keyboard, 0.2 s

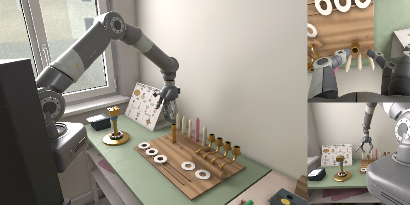R 71 460 1101, -1 100 -1, -36 0 93, 47, tips 0 -36 175, 30 123 159, 0 34 178, -30 124 158. Base. Camera 1405, -2 33 95, 100 5 0

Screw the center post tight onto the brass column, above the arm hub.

> d16 f13 s4
